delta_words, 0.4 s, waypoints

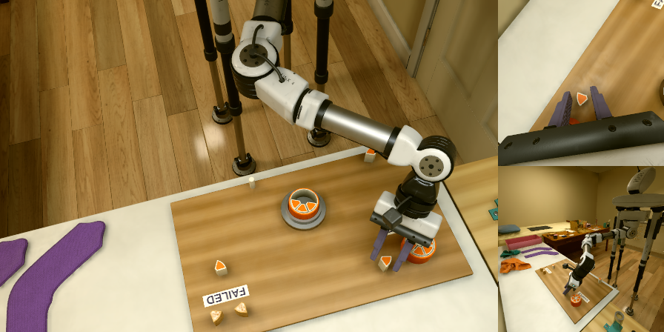R 188 908 330, -29 84 -46, -86 -1 51, 34. Camera 963, -7 85 52, 100 8 0

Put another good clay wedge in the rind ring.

R right 0 close 18
